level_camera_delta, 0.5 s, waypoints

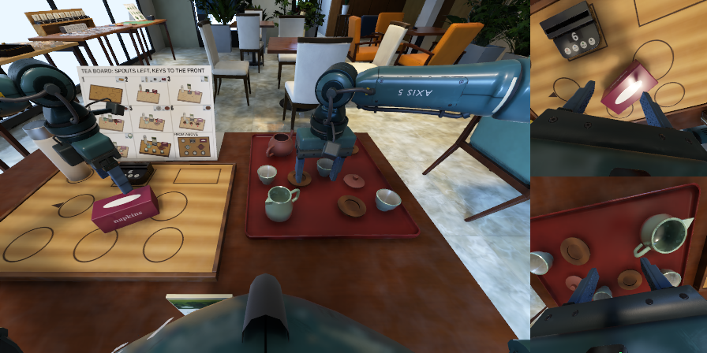R 123 322 348, 1 100 -1, -100 1 -7, 74. L -343 309 322, -1 100 1, 85 1 -53, 81. Base. Head 0 43. Camera 1179, 0 68 73, 100 0 0

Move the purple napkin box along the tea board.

R499500500500500500500 L509498480499542500500 E499499
